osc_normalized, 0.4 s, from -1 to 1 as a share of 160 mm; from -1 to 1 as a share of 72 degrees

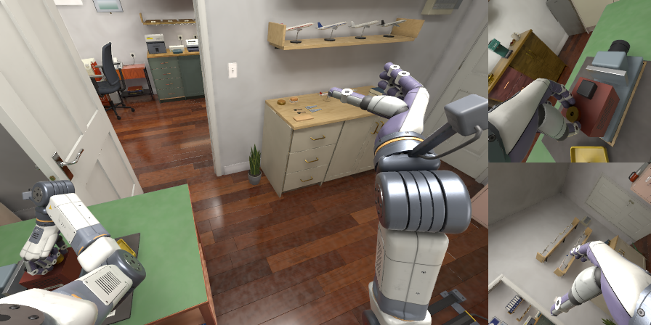R 539 -68 665, 73 66 17, 63 -75 20, 96, tips 15 -12 123, 21 106 124, 4 106 125, -13 107 122, -28 104 102. L 235 667 159, 1 0 -100, 100 -1 1, 34, tips 14 -22 125, 24 -71 125, 6 -72 126, -10 -40 66, -22 -39 60. Base. Camera 130 26 778, 74 23 -63, 30 -96 0

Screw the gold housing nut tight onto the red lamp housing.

[0.000, 0.000, 0.000, 0.000, 0.000, 0.000, -1.00, 0.000, 0.000, 0.000, 0.000, 0.000, 0.000, 0.000, 0.000, 0.000, 0.000, 0.000, 0.000, 0.000, 0.000, 0.000, 0.000, 0.002, -0.002, 0.000, 0.006, 0.003, 0.29, 0.000, 0.000, 0.000, 0.000, 0.000, 0.000, 0.000, 0.000, 0.000, 0.000, 0.000, 0.000, 0.000, 0.000, 0.000, 0.000, 0.000, 0.000]
